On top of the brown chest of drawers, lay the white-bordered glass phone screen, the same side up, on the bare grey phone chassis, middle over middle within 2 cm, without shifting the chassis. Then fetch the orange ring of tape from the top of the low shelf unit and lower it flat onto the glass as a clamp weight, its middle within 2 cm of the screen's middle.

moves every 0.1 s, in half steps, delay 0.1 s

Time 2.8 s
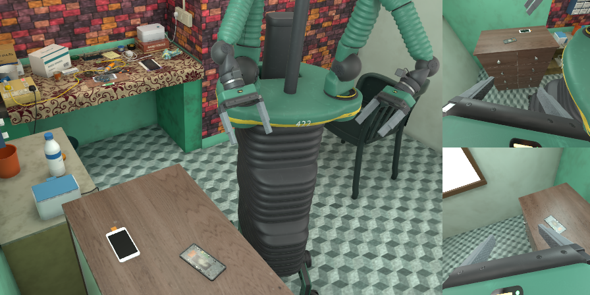C536 R527673499535572441412503452110e529585603 L625684536435567463468521593110e630584596

B486474542
B488478535
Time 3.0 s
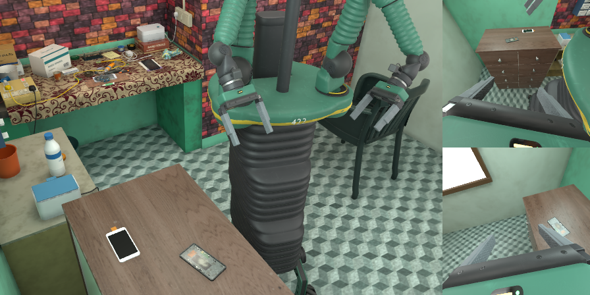C536 R528673499539572443416503446110e522585602 L623684542438567458462521590110e623584603

B490482528
B492487521
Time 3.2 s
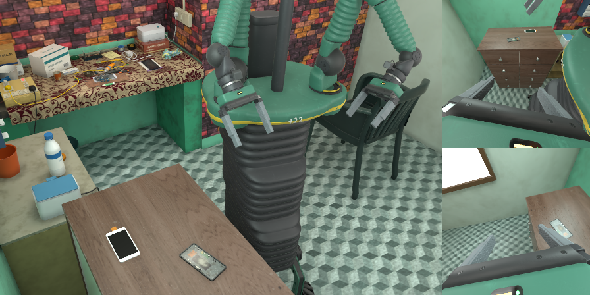C536 R529673498543572446420503441110e516585601 L621684547441567455456521588110e616584610

B495492513
B498497506
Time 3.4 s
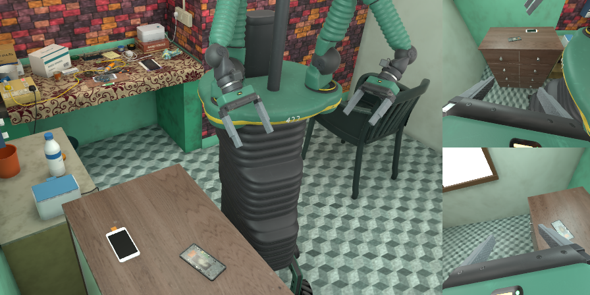C536 R529673498544572447421503439110e514585601 L621684549442567454455521587110e615584611

hold
hold
